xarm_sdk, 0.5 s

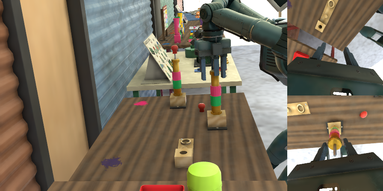R 346 -27 969, 0 -1 -100, 16 -99 1, 53. L 356 301 1035, 1 0 -100, -94 -34 -1, 58. Base. Camera 362 1486 1339, 19 -94 -29, -98 -17 -10
right.set_servo_cartesian([346.2, -26.7, 968.8, 179.5, 0.2, 9.3])
right.set_gripper_position(408)
left.set_servo_cartesian([356.2, 301.4, 1035.2, -179.4, -0.1, -70.4])
left.set_gripper_position(450)
base.move(0.0, 0.0, 0.0)

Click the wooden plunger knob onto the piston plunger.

right.set_servo_cartesian([346.9, -26.7, 969.3, 180.1, 0.8, 75.9])
left.set_servo_cartesian([356.4, 301.1, 1035.2, -179.4, 0.0, -70.4])
base.move(-0.1, 0.0, 0.0)
